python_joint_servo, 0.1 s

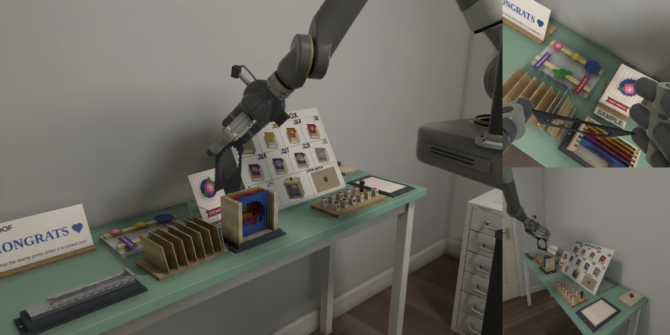R joints -46 24 26 124 82 -36 34, 377 530 289, 57 45 -69, 71 -70 14, 104, tips 0 -69 176, 30 58 178, 0 58 178, -30 65 178. Torso joints 830. Camera -643 906 538, 88 -38 -29, -39 -92 -1
arm.servo_j([-0.803, 0.415, 0.448, 2.157, 1.426, -0.635, 0.599])
arm.gripper.move(0.104)
arm.move_thumb(0.000, -0.069, 0.176)
arm.move_index(0.030, 0.058, 0.178)
arm.move_middle(0.000, 0.058, 0.178)
arm.move_ring(-0.030, 0.065, 0.178)
torso.move(0.830)

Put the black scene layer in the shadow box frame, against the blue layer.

arm.servo_j([-0.879, 0.422, 0.417, 2.110, 1.763, -0.800, 0.562])
arm.gripper.move(0.089)
arm.move_thumb(0.000, -0.064, 0.176)
arm.move_middle(0.000, 0.059, 0.178)
arm.move_ring(-0.030, 0.059, 0.178)
